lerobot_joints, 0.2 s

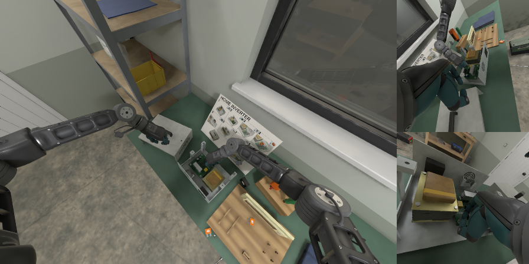R joints 58 20 -91 63 109 -56 -83, 484 -21 40, -3 0 -100, -36 93 1, 0, tips 17 36 106, 19 54 108, 7 44 66, -10 41 59. L joints 84 65 -101 100 121 -57 -71, 477 257 231, -1 0 -100, 1 100 0, 5, tips 18 -32 106, 18 -62 107, 7 -44 74, -10 -40 66. Torso joints 478. Base. Head 11 59. Camera 227 13 827, 51 10 -86, 20 -98 0
{"right_j1.pos": 58.2, "right_j2.pos": 20.0, "right_j3.pos": -91.1, "right_j4.pos": 63.1, "right_j5.pos": 108.7, "right_j6.pos": -56.5, "right_j7.pos": -83.2, "right_grip.pos": 0, "right_thumb_x.pos": 17.5, "right_thumb_y.pos": 35.8, "right_thumb_z.pos": 106.4, "right_index_x.pos": 18.8, "right_index_y.pos": 54.2, "right_index_z.pos": 108.0, "right_middle_x.pos": 6.8, "right_middle_y.pos": 44.1, "right_middle_z.pos": 66.2, "right_ring_x.pos": -9.8, "right_ring_y.pos": 41.4, "right_ring_z.pos": 58.9, "left_j1.pos": 83.5, "left_j2.pos": 65.4, "left_j3.pos": -101.0, "left_j4.pos": 99.6, "left_j5.pos": 120.7, "left_j6.pos": -56.6, "left_j7.pos": -70.9, "left_grip.pos": 5, "left_thumb_x.pos": 17.6, "left_thumb_y.pos": -32.3, "left_thumb_z.pos": 106.1, "left_index_x.pos": 18.0, "left_index_y.pos": -61.6, "left_index_z.pos": 107.3, "left_middle_x.pos": 6.7, "left_middle_y.pos": -43.6, "left_middle_z.pos": 73.9, "left_ring_x.pos": -9.9, "left_ring_y.pos": -39.8, "left_ring_z.pos": 65.7, "t1.pos": 478.1, "forward.pos": 0.0, "left.pos": 0.0, "turn_left.pos": 0.0, "pan.pos": 11.4, "tilt.pos": 58.9}

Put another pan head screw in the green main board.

{"right_j1.pos": 58.1, "right_j2.pos": 19.9, "right_j3.pos": -91.0, "right_j4.pos": 62.9, "right_j5.pos": 108.7, "right_j6.pos": -56.5, "right_j7.pos": -83.3, "right_grip.pos": 0, "right_thumb_x.pos": 17.7, "right_thumb_y.pos": 38.8, "right_thumb_z.pos": 105.1, "right_index_x.pos": 19.7, "right_index_y.pos": 50.4, "right_index_z.pos": 106.2, "right_middle_x.pos": 6.8, "right_middle_y.pos": 44.3, "right_middle_z.pos": 65.8, "right_ring_x.pos": -9.9, "right_ring_y.pos": 41.8, "right_ring_z.pos": 58.5, "left_j1.pos": 83.5, "left_j2.pos": 65.4, "left_j3.pos": -101.0, "left_j4.pos": 99.6, "left_j5.pos": 120.7, "left_j6.pos": -56.6, "left_j7.pos": -70.9, "left_grip.pos": 6, "left_thumb_x.pos": 17.5, "left_thumb_y.pos": -32.3, "left_thumb_z.pos": 106.0, "left_index_x.pos": 18.7, "left_index_y.pos": -61.9, "left_index_z.pos": 107.3, "left_middle_x.pos": 6.6, "left_middle_y.pos": -43.7, "left_middle_z.pos": 73.4, "left_ring_x.pos": -9.9, "left_ring_y.pos": -40.0, "left_ring_z.pos": 65.1, "t1.pos": 478.1, "forward.pos": -0.2, "left.pos": 0.1, "turn_left.pos": 0.0, "pan.pos": 11.5, "tilt.pos": 58.9}
